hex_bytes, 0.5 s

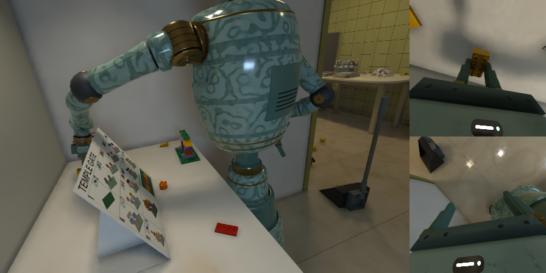R 381 508 1021, 45 89 -5, -18 3 -98, 110. L -567 425 799, -17 98 -10, 51 0 -86, 30. Base. Camera 1240, -3 37 93, 100 8 0

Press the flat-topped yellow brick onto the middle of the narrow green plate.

800800800800800800000CB48D24C274D818478D01800800800
